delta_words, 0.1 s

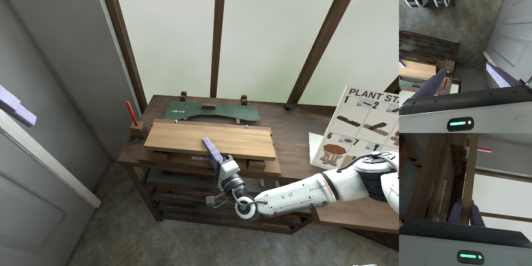R 23 473 401, -43 0 90, 0 -100 0, 22. L -401 211 224, -2 98 20, -97 3 -26, 128. Base. Head -9 46. Camera 547, 0 72 70, 100 0 0

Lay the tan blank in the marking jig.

R down 3 away 2 tipaway 1 close 22 L near 1 B500500500 E501500
